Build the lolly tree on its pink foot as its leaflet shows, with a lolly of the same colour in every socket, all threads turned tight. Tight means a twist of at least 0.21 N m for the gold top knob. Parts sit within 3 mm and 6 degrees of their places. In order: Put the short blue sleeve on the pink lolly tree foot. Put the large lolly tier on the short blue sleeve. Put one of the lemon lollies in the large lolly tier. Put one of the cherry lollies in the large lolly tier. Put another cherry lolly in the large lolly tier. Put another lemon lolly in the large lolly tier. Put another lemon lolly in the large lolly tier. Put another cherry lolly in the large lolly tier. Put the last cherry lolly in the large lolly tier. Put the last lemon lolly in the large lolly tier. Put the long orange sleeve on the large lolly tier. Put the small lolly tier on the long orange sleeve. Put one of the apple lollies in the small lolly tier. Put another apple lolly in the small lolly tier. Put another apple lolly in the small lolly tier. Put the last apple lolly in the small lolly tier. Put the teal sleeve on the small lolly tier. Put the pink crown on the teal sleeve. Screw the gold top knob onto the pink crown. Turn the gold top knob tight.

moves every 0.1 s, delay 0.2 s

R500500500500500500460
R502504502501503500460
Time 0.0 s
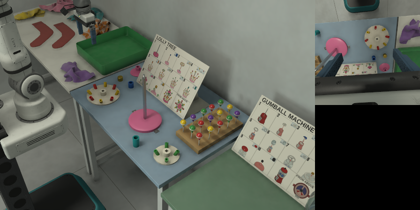C540 R418697606500600500440500580110e356614540

R506511505503509500460
R510520509505516500460
R514527512507522501461
R517531515509525502500
R518534515510527502500
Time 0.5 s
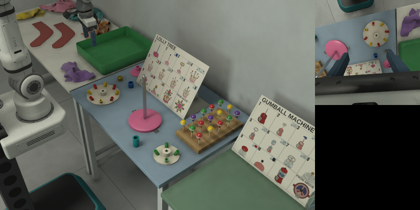C540 R421704609500600505454495589077e358614543

R518535516510528503500
R518534516510528504500
R519534516510528505500
R518534515511527506500
R516530513510524506500
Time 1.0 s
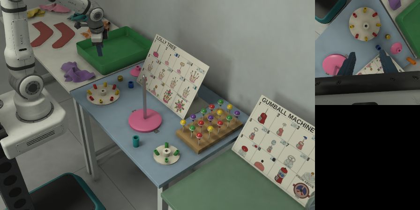C540 R431722617501597523505477597052e369614552

R513524511508519505500
R509516508505513504500
hold
hold
hold
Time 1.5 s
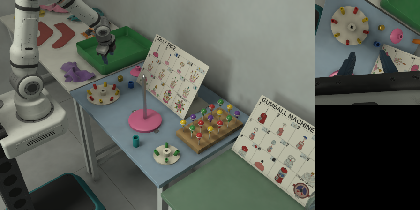C540 R438735623502594535540467585052e381617561

R500501500500501500500
R503505502501505501500
R505511505503509502500
R508517507505515503500
R511522509506520505500
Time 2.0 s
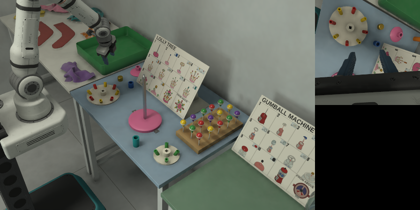C540 R439737624503593537545466583052e382618562

R512525511508522507500
R512527512509524507500
R512527511509524508500
R512527511509523509500
R513527511509523509500
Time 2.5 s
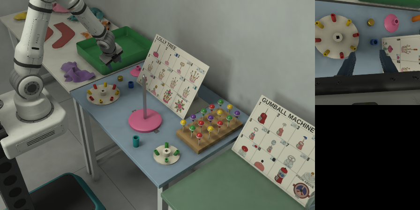C540 R445750630509588547576464553052e393622569

R513527511510523509500
R513527512511523510500
R513526512511523510500
R514526511511522511500
R513526511512521511500
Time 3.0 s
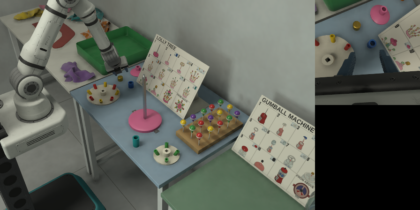C540 R452765636516581557596474509052e408632579

R512524511511519511500
R510521509510516510500
R508515507508512508500
R505510504505508505500
R502505502502504502500
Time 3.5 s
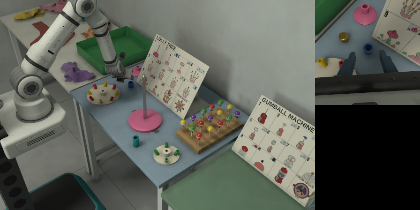C540 R459778641522572566596496472052e421646587

hold
hold
hold
R501507505
R503516510
R505521513
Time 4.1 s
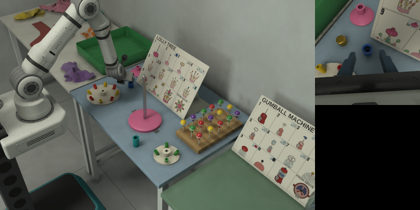C540 R460780642523571567594500467052e424649588

R505522514
R503520513
R503517511500500500470
R503511507
R501504503
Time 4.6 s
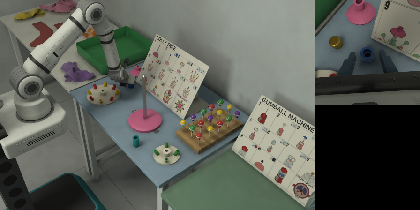C540 R462791649523571566594500467052e428659595

hold
R500500500
R500500500
hold
hold
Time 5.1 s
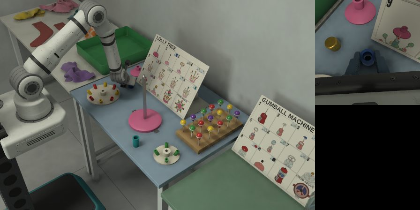C540 R462794651523571567594500467030e429662597

hold
R500489499
R500477497
R500466490
R501459481
R502457470
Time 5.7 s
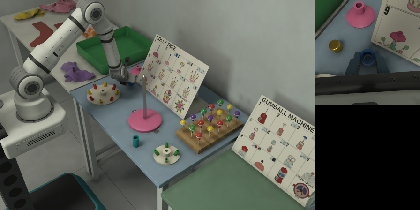C540 R462787650523571566594500467030e427658595

R502458462500499500500
R503459460
R503459460500499500500
R502459460
R502459459500499501500
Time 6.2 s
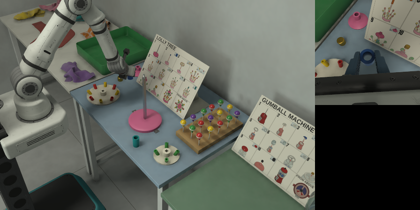C540 R463764632523571567595500468030e418639577

R503459460
R503460460500499500500
R502460460500498500500
R503459460
R504459460
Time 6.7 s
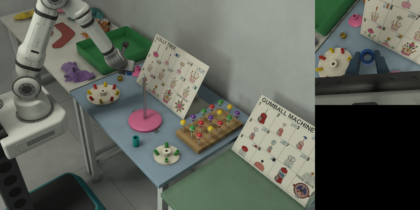C540 R464742609522571567595500469030e403624558

R503459461500499500500
R503463463
R503468468
R503475476500499500500
R501483485
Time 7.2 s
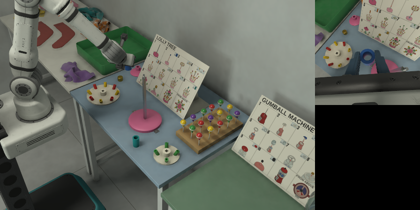C540 R465721588521571568596500471030e385617546

R501492493
R501498498
hold
hold
R511500496
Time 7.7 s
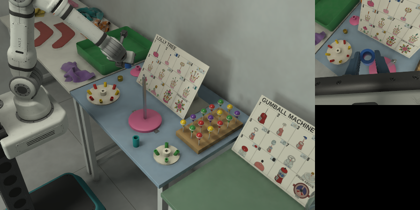C540 R466715582520571568596500472030e380616544

R523501492
R533502490
R535503489
R528508491
R519514494
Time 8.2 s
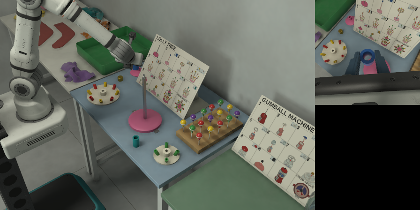C540 R478715578520571568596500472030e391619543

R509518497
R502519499
R500519500
R500520500
R500522500
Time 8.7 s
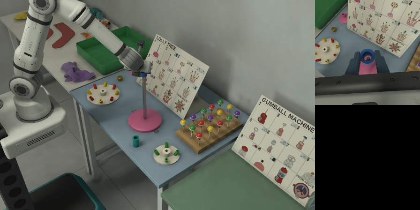C540 R483724576520571568596500472030e400622542

R499526499
R499533499
R499540499
R500543500
R500543500
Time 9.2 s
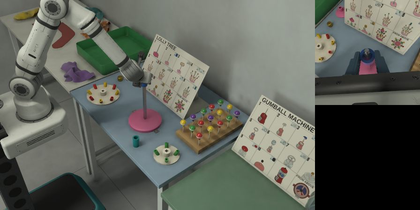C540 R483739576520571568596500472029e409626541

R499542500
R499542500
R499543500
R499543500
R499543500
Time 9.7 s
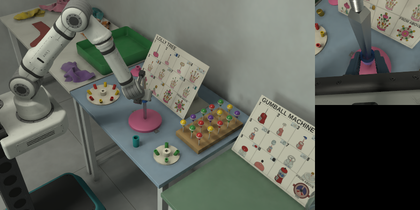C540 R483763576520571568596500472029e425638540

R499541500
R499535500499500500500
R499527500
R499518500
R499512500
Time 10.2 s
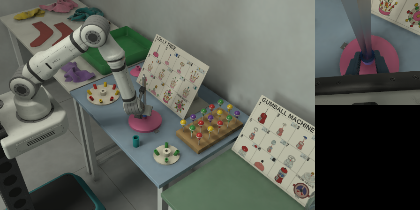C540 R483784576520571567596500472029e440653539

R499506500
hold
hold
R499500500500500500523
hold
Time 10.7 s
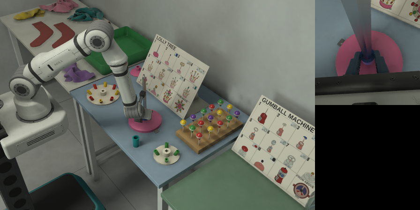C540 R483789576520571567596500472029e443658539

R500499500
hold
hold
hold
hold
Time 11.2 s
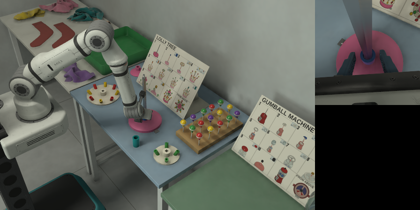C540 R483789576520571567596500472052e443658539

hold
R498492493
R494484485500500500504
R486477479500498500500
R477475479500496501500
R464479492499492501500
R453486509498488500500
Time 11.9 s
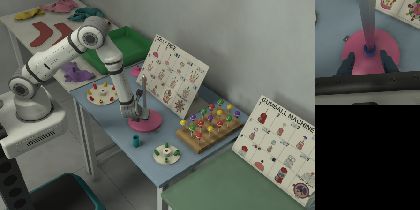C540 R479781569519571568596500474056e439653535

R452494527498487500500
R457499539499487501500
R462502545499487501500
R464503547499487501500
R465504548500487501500
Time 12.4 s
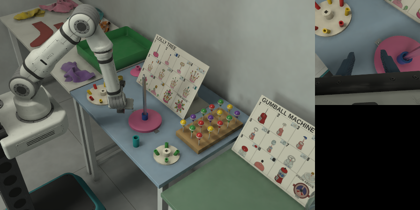C540 R456777580504573568600500494056e431643540

R467504547501488500500
R467504547502488500500
R467503547502488501500
R470503544502490501500
R474503538502491500500
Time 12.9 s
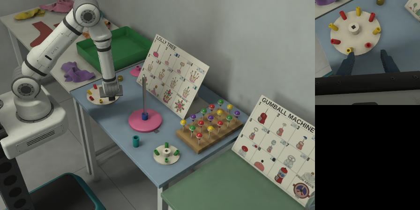C540 R437779607488573567598500518056e430644561

R481502528502493500500
R488501519502495500500
R494500509
hold
hold
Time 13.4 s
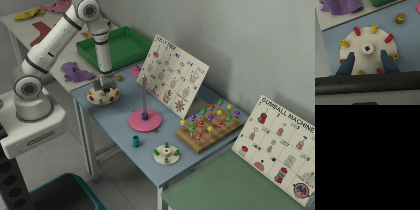C540 R427780623478571567595500531056e427646577

R500500500
R500501501
R498508505
R497516510
R496522513
R496523513
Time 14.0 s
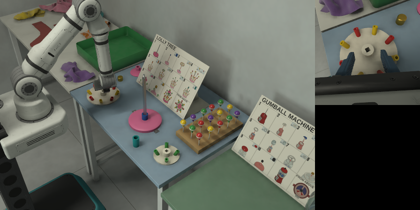C540 R426781624478571567595500531056e427648579

R496521512
R496518511500500500470
R498511507
R499504503
hold
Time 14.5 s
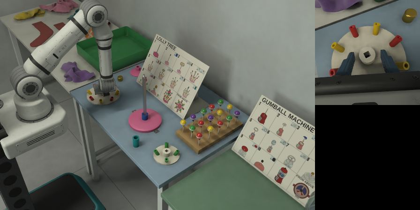C540 R424793631478571567595500531056e431658589

hold
hold
hold
hold
hold
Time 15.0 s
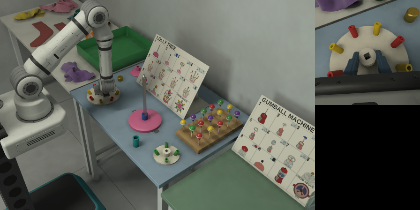C540 R424794632478571567595500531035e432659590

R500488499
R501474497
R504460487500501500500
R509453476
R512451465500501500500
R514453460500502500500
